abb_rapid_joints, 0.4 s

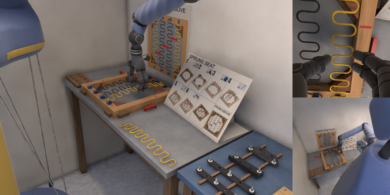R joints 82 60 -112 120 -66 -19 -101, 548 -360 96, 0 0 -100, -37 -93 0, 44, tips 0 -33 176, 15 34 178, -15 33 178. Torso joints 886. Base. Camera -541 -1128 696, 75 49 -45, 55 -84 0
MoveAbsJ [81.5,60.3,-112.5,120.3,-65.8,-18.8,-101.1], vmax, fine, tool0;
g_MoveTo 44.4;
Set_thumb [0.0,-33.3,176.5];
Set_index [15.2,33.9,177.7];
Set_middle [-15.2,33.3,178.0];
Set_torso [885.9];
Set_base [0.0,0.0,0.0];

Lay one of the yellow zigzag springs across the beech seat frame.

MoveAbsJ [80.6,60.6,-112.5,120.3,-64.1,-20.1,-102.4], vmax, fine, tool0;
g_MoveTo 29.8;
Set_thumb [0.0,-22.9,174.2];
Set_index [15.2,26.1,175.9];
Set_middle [-15.2,25.2,176.3];
Set_base [0.0,-0.1,0.0];
